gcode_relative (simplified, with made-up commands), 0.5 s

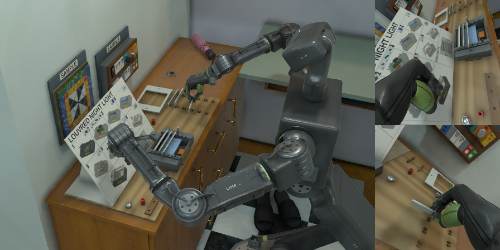R 492 -335 91, 11 0 -99, 99 -1 11, 0, tips 15 40 124, 25 53 126, 6 54 125, -10 42 56, -22 41 51. L 572 175 144, 0 0 -100, -46 89 0, 0, tips 21 -44 80, 18 -46 124, 6 -44 74, -10 -40 66, -23 -39 60. Base. Camera 60 1225 1181, 22 -76 -61, -96 -29 2

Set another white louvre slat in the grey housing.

T1 G91 G1 X-22.7 Y118.0 Z13.8 A-0.7 B-12.0 C-2.6 S0.0
T2 G91 G1 X0.0 Y0.3 Z-0.1
